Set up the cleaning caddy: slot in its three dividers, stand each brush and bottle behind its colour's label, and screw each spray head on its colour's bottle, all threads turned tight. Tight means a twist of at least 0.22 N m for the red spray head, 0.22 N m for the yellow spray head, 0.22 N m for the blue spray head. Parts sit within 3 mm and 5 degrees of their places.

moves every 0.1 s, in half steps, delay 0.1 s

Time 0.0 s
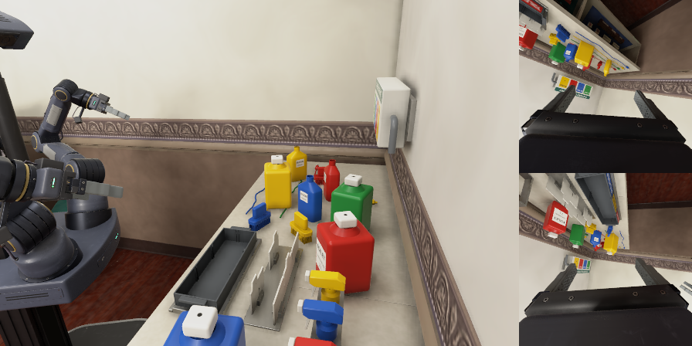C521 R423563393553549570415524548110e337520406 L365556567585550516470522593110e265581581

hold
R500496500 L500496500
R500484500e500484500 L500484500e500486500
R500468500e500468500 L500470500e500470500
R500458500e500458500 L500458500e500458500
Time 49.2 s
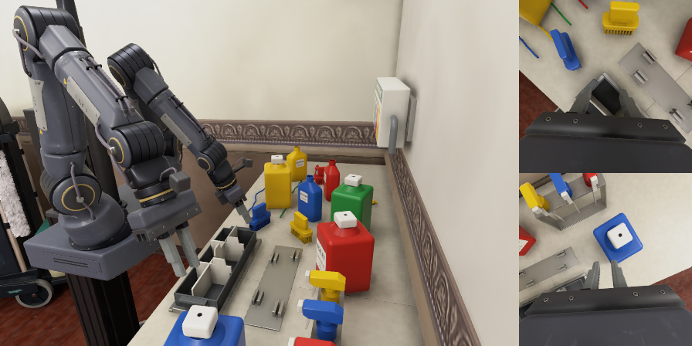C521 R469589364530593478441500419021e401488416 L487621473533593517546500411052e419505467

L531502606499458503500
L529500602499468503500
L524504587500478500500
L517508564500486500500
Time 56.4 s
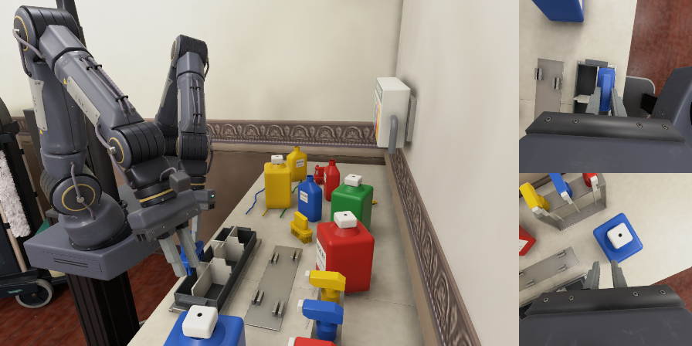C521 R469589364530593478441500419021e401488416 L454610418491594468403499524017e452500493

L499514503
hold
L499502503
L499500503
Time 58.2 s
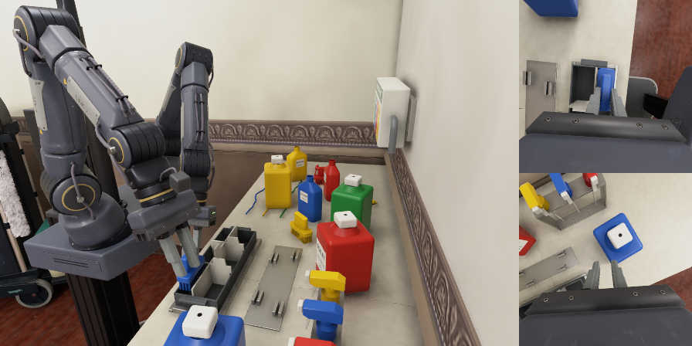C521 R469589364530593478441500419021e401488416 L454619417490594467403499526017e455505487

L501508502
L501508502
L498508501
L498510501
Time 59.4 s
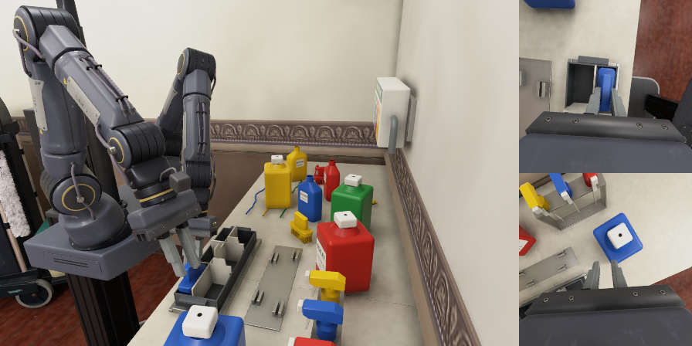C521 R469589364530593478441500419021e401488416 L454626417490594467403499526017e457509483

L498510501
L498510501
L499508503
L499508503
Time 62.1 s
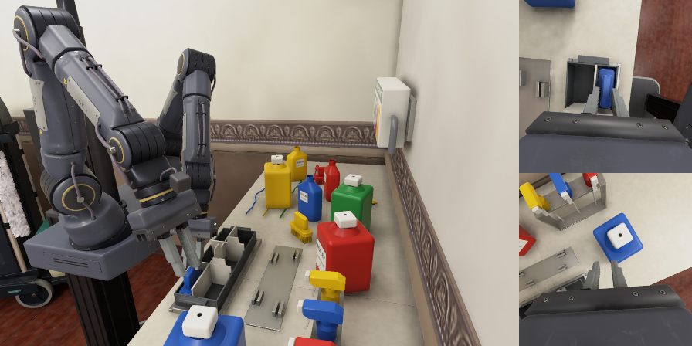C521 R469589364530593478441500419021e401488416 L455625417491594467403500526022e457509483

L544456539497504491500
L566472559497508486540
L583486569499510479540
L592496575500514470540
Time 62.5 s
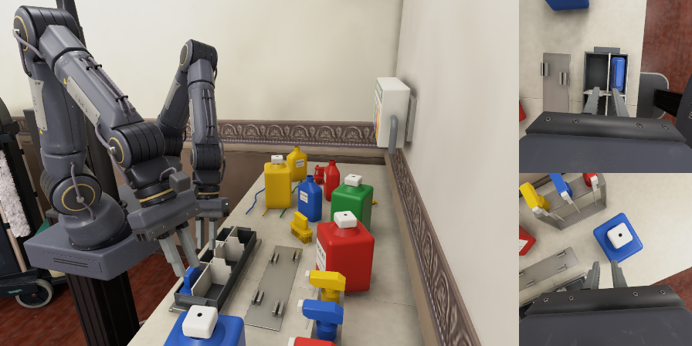C521 R469589364530593478441500419021e401488416 L466617426497594465405508530022e457503494

L592502577503518463540
L587506574511524460540
L583508569521528458540
L578508567528530460540
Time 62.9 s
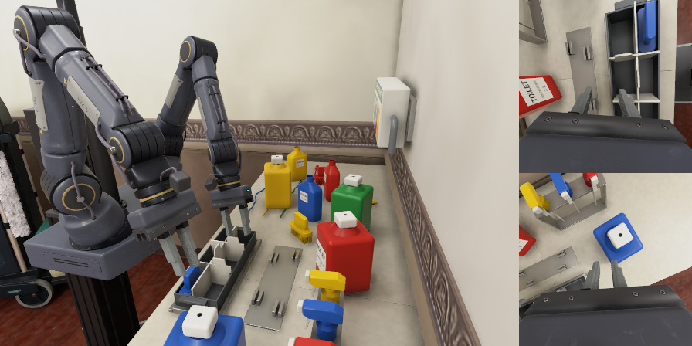C521 R469588364530593478441500419021e401488416 L485618442518593469416531545056e456500502

L576508568536534463532
L574506568540532470500
L575506570546530479500
L579506575546526487500
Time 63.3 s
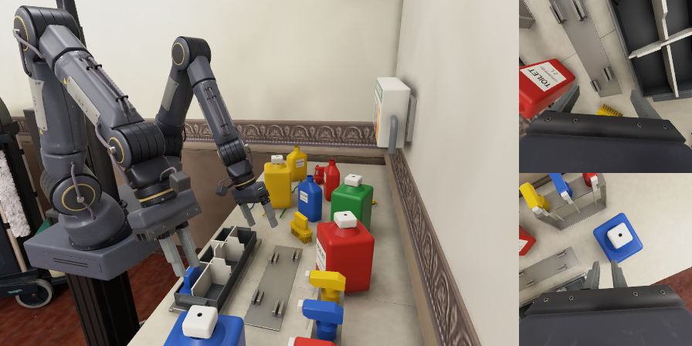C521 R469589364530593478441500419021e401488416 L502620457535593488439533572095e452500495

L583506580543520495500e539524501
L583506580536514499500e547526511
L583504580529510502500e551528524
L576506572521508505500
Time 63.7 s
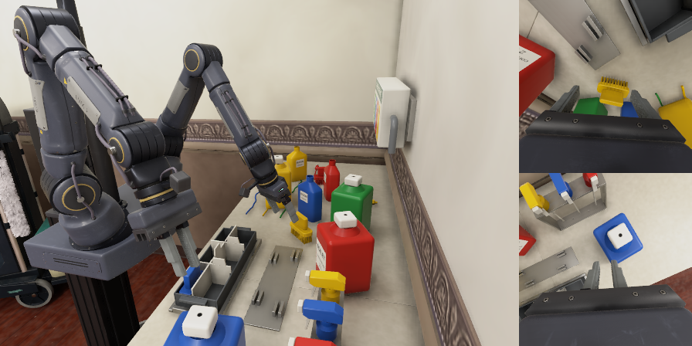C521 R469588364530593478441500419021e401488416 L520622473537592510451510586095e460504496

L557510556514504503500
L537510536507502502500
L518510519504502500500
L505508509
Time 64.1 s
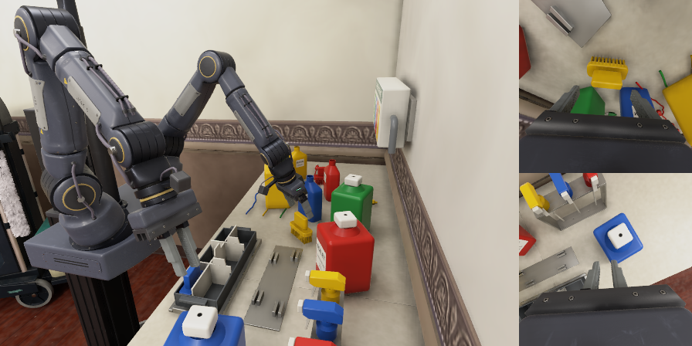C521 R469589364530593478441500419021e401488416 L531624483535592517453501588095e468509501

hold
hold
L498500501
hold
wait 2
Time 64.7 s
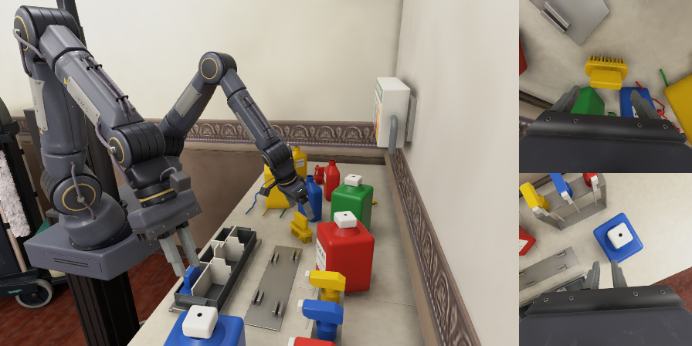C521 R469589364530593478441500419021e401488416 L532625484535592518454500589095e469511501

hold
hold
L497498499
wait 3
L498502501
L498506501
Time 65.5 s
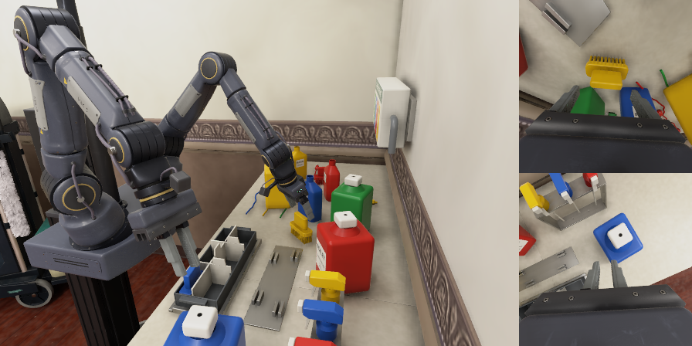C521 R469589364530593478441500419021e401488416 L532625484535592518454500589095e469510500

L500508500
L500508500
L499508503
L499508503
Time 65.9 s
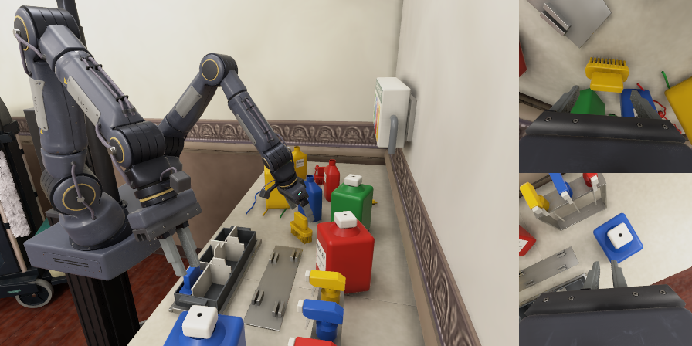C521 R469589364530593478441500419021e401488416 L532627484535592518454500589095e470512499

L498508501502502499500
L498508501
L498508501500500500500
L498510501
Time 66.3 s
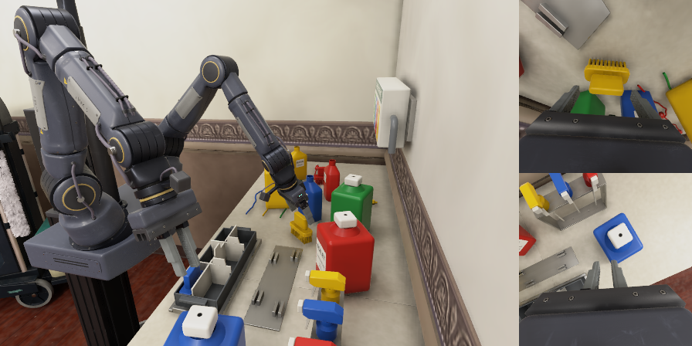C521 R469589364530593478441500419021e401488416 L532629484536592519454500589095e471513498

L498510501
L498508501
L499506503
L499506503
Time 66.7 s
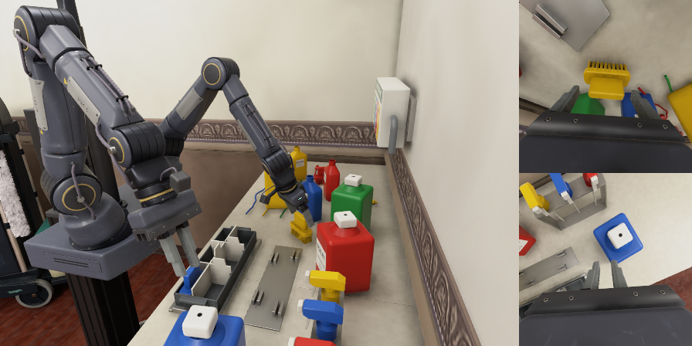C521 R469589364530593478441500419021e401488416 L532631484535592518454500589095e472514497

L498506501
L498502501
hold
hold
hold
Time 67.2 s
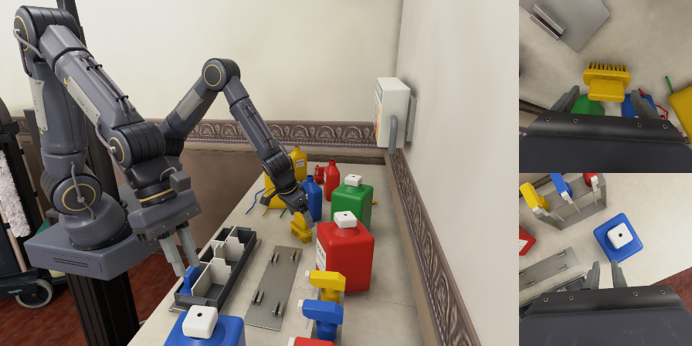C521 R469589364530593478441500419021e401488416 L532632484535592518454500589095e472515496

L498500501500500500460
L498500501500500500460
L498498501500500500460
L498498501500500500460
L498498501500500500460
L499498503500500500460
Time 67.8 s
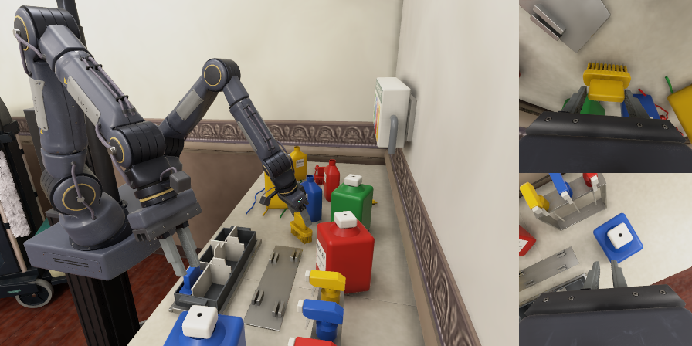C521 R469589364530593478441500419021e401488416 L532632484535592519454500589063e472515496

L499498503500500500490
L498498501500500500490
L498492501500500500490
L498480501
L496462501
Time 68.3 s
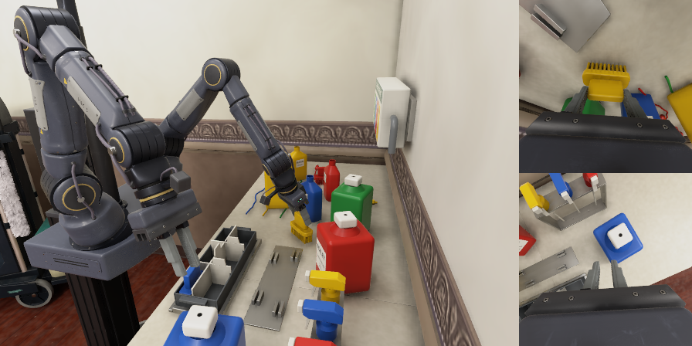C521 R469589364530593478441500419021e401488416 L532631484535592519454499589063e472515497

L493444498500502500500
L476436487500506500500
L448438470500510500500
L424446456500516500500
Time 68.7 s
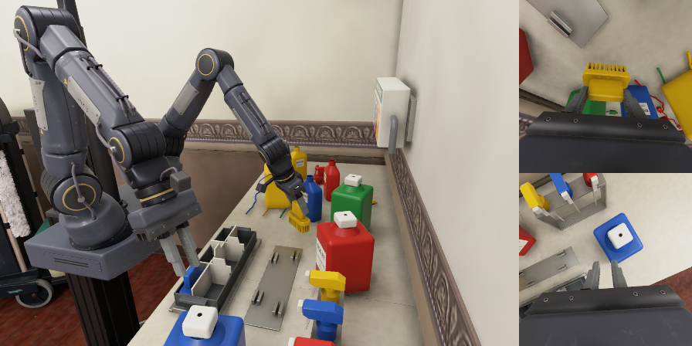C521 R469589364530593478441500419021e401488416 L529620482536592518457500590063e467508502

L407456445500522500500
L400464443500530500500
L399470441500536500500
L401472441500540500500
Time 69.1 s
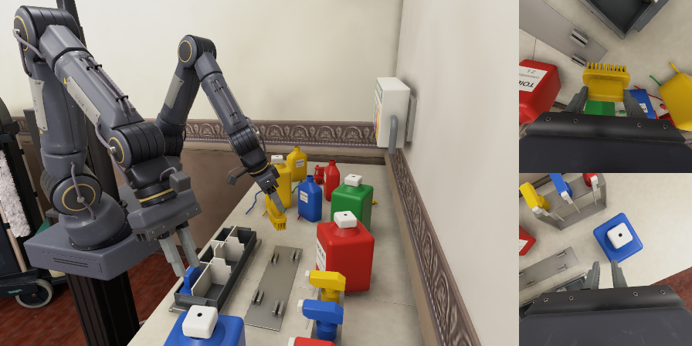C521 R469589364530593478441500419021e401488416 L509611470539592510475500597063e455499503

L404476442498542501500
L399478441499542503500
L397478440501540502500e460482500
L399480439500534500500e460486489
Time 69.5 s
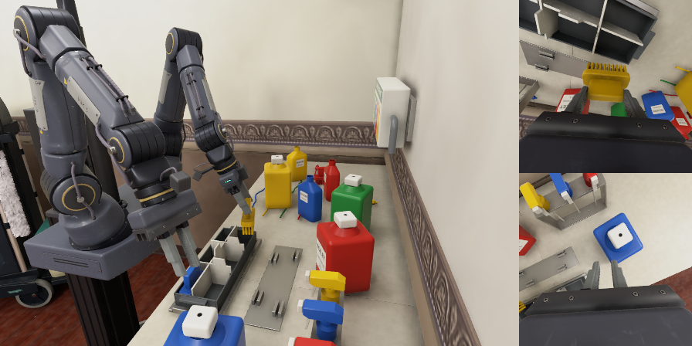C521 R469589364530593478441500419021e401488416 L487606457540592498506500600063e445494505

L397486440500526500500e464492483
L403498444500520500500
L425514459500514500500
L450530474499508503500
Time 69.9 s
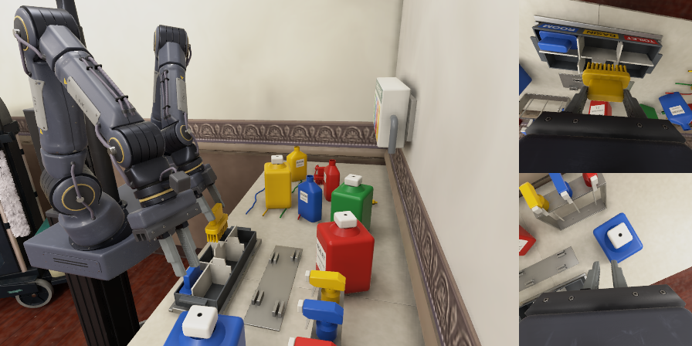C521 R469589364530593478441500419021e401488416 L467604444539592491524499597063e437492502

L477544489499504503500
L493542498500502500500
L499528503
L499512503
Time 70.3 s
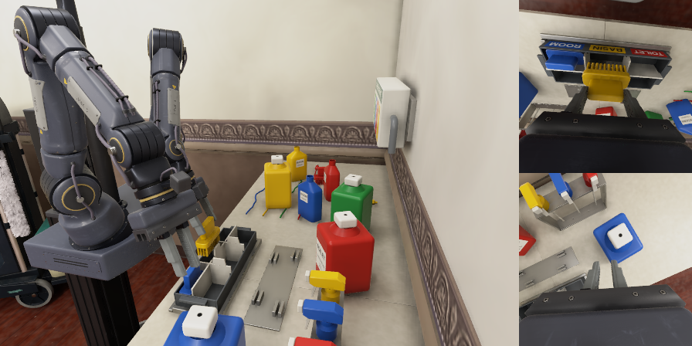C521 R469589364530593478441500419021e401488416 L462613442538592490527499596063e435494492

L499506503
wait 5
L499498503
hold
hold
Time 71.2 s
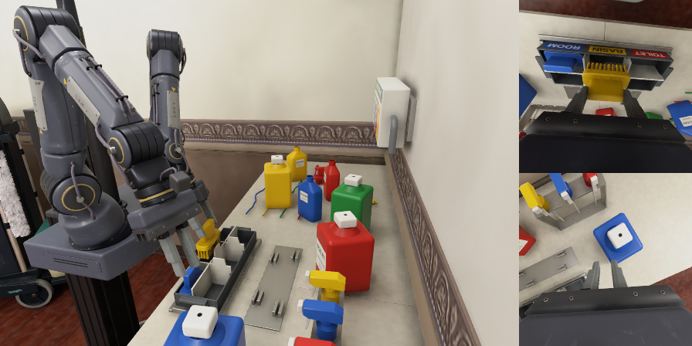C521 R469589364530593478441500419021e401488416 L462614442538592490527500596063e435495490

L499500503
L497504503
L496508501498500501500
L498510501
L499510503
